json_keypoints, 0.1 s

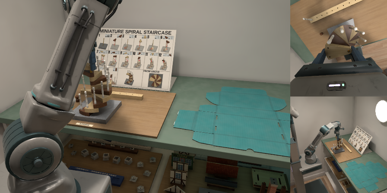R 509 88 206, 0 1 -100, -31 -95 -1, 81. Camera -319 -362 511, 87 22 -44, 23 -97 -3
{"arm": {"points": [509.7, 87.0, 326.2, 524.9, 135.9, 206.6, 493.7, 40.2, 205.9]}}

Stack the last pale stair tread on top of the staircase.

{"arm": {"points": [510.4, 86.7, 316.8, 524.2, 131.0, 197.1, 496.1, 44.5, 196.4]}}
